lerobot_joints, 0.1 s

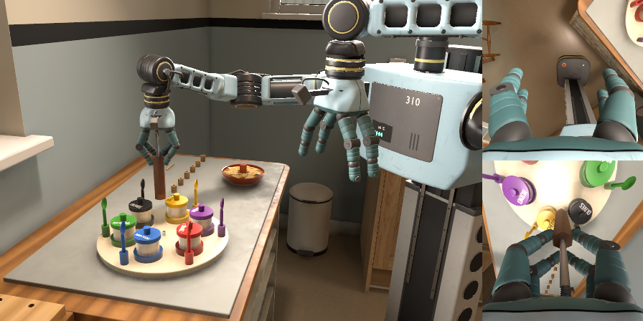R joints 79 45 -61 70 -107 108 -138, 565 -347 207, 0 -4 -100, 93 -38 1, 20, tips 18 -18 131, 19 18 131, -19 6 127, -19 -6 127. L joints 143 37 -119 105 -49 88 -34, 411 139 335, 0 0 -100, 0 -100 0, 112, tips 19 66 131, 19 -66 131, -19 -66 131, -19 66 131. Torso joints 663. Base. Camera 864 659 561, -44 -83 -33, -89 46 2
{"right_j1.pos": 79.0, "right_j2.pos": 45.5, "right_j3.pos": -60.5, "right_j4.pos": 70.2, "right_j5.pos": -107.3, "right_j6.pos": 108.1, "right_j7.pos": -138.0, "right_grip.pos": 18, "right_thumb_x.pos": 18.3, "right_thumb_y.pos": -18.2, "right_thumb_z.pos": 130.5, "right_index_x.pos": 18.6, "right_index_y.pos": 18.0, "right_index_z.pos": 130.7, "right_middle_x.pos": -18.6, "right_middle_y.pos": 5.8, "right_middle_z.pos": 126.6, "right_ring_x.pos": -18.6, "right_ring_y.pos": -5.7, "right_ring_z.pos": 126.7, "left_j1.pos": 143.2, "left_j2.pos": 37.0, "left_j3.pos": -119.0, "left_j4.pos": 105.2, "left_j5.pos": -49.4, "left_j6.pos": 87.7, "left_j7.pos": -33.7, "left_grip.pos": 100, "left_thumb_x.pos": 18.6, "left_thumb_y.pos": 66.1, "left_thumb_z.pos": 131.0, "left_index_x.pos": 18.6, "left_index_y.pos": -66.1, "left_index_z.pos": 131.0, "left_middle_x.pos": -18.6, "left_middle_y.pos": -66.1, "left_middle_z.pos": 131.0, "left_ring_x.pos": -18.6, "left_ring_y.pos": 66.1, "left_ring_z.pos": 131.0, "t1.pos": 663.1, "forward.pos": 0.0, "left.pos": 0.0, "turn_left.pos": 0.0}

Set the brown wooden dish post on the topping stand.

{"right_j1.pos": 78.7, "right_j2.pos": 38.4, "right_j3.pos": -62.3, "right_j4.pos": 69.4, "right_j5.pos": -108.5, "right_j6.pos": 106.0, "right_j7.pos": -135.9, "right_grip.pos": 5, "right_thumb_x.pos": 18.3, "right_thumb_y.pos": -2.8, "right_thumb_z.pos": 124.9, "right_index_x.pos": 18.6, "right_index_y.pos": -5.9, "right_index_z.pos": 120.6, "right_middle_x.pos": -18.6, "right_middle_y.pos": -3.5, "right_middle_z.pos": 122.1, "right_ring_x.pos": -18.6, "right_ring_y.pos": 3.7, "right_ring_z.pos": 122.1, "left_j1.pos": 143.2, "left_j2.pos": 37.0, "left_j3.pos": -119.0, "left_j4.pos": 105.2, "left_j5.pos": -49.4, "left_j6.pos": 87.7, "left_j7.pos": -33.7, "left_grip.pos": 100, "left_thumb_x.pos": 18.6, "left_thumb_y.pos": 66.1, "left_thumb_z.pos": 131.0, "left_index_x.pos": 18.6, "left_index_y.pos": -66.1, "left_index_z.pos": 131.0, "left_middle_x.pos": -18.6, "left_middle_y.pos": -66.1, "left_middle_z.pos": 131.0, "left_ring_x.pos": -18.6, "left_ring_y.pos": 66.1, "left_ring_z.pos": 131.0, "t1.pos": 663.1, "forward.pos": 0.2, "left.pos": -0.1, "turn_left.pos": 0.0}
